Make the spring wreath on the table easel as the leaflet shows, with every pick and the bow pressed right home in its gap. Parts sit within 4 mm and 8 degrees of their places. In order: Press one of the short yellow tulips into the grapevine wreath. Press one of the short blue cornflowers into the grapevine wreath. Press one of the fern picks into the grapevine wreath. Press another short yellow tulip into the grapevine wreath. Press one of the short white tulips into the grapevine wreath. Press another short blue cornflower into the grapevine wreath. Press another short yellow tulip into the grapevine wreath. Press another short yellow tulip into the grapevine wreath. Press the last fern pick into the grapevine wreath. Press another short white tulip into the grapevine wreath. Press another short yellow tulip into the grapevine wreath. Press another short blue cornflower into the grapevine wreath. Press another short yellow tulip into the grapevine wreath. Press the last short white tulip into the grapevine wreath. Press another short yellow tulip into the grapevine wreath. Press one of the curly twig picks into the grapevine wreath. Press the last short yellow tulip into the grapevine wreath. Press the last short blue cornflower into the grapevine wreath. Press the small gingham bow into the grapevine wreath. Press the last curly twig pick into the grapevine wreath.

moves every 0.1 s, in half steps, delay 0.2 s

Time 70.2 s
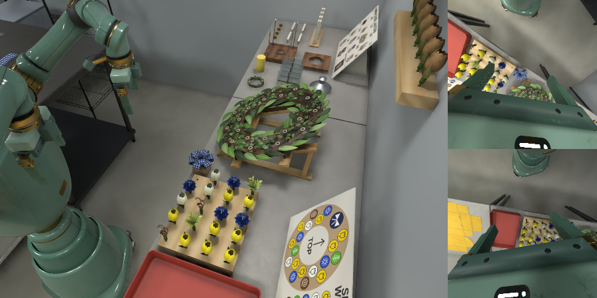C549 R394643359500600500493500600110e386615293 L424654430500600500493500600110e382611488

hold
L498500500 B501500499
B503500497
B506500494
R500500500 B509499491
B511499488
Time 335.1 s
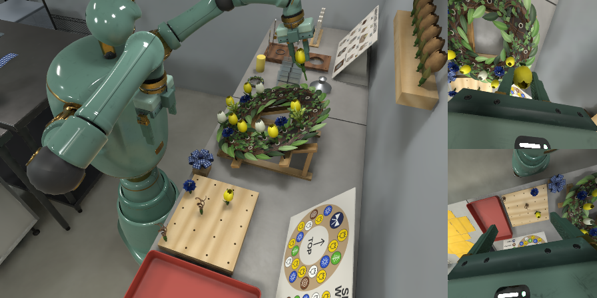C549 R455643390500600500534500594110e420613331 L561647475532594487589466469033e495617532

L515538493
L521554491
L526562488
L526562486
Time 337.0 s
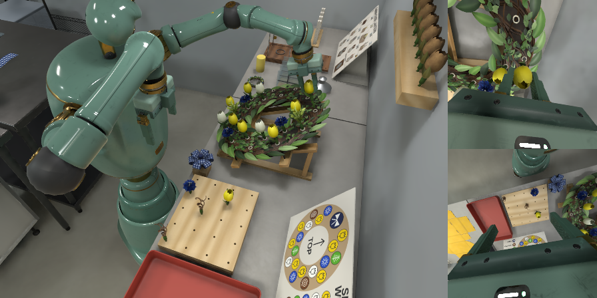C549 R455643389500600500534500594110e420613331 L572675469532594488589466469033e503631526

L503510497
L501508498
L501508498
L501508498e501498496
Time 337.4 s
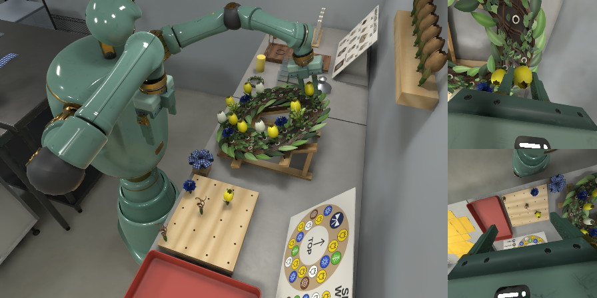C549 R455643389500600500534500594110e420613331 L573677469532594489589466469033e503632525

L503510497
L503510497
L503512499
L503510499
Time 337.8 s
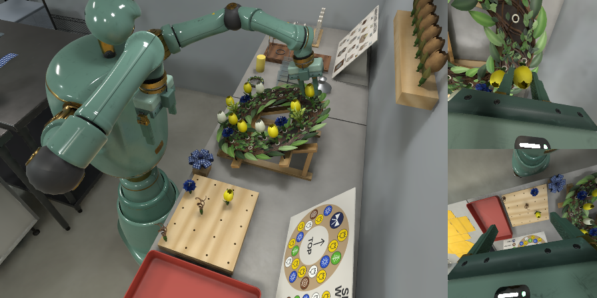C549 R455643389500600500534500594110e420612331 L574678468532594489589466470033e503632524

L504510500
L503510499
L504512500
L505514498
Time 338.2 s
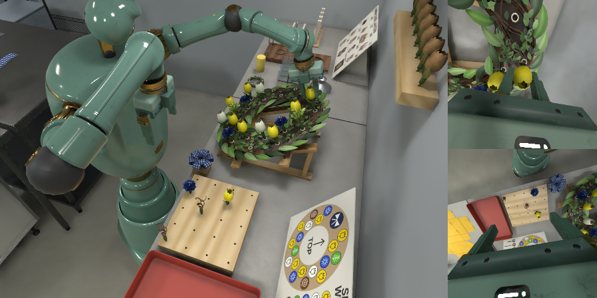C549 R455643389500600500534500594110e420613331 L575681468533594489589466469033e504633524

L505514498
L503514497
L505516498
L508520496
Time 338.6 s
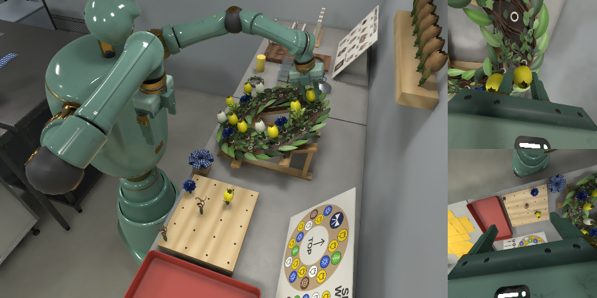C549 R454643389500600500534500594110e420613331 L575683468533594490589466470033e504634523

L508520496
L505518498
L505516498
L505518498
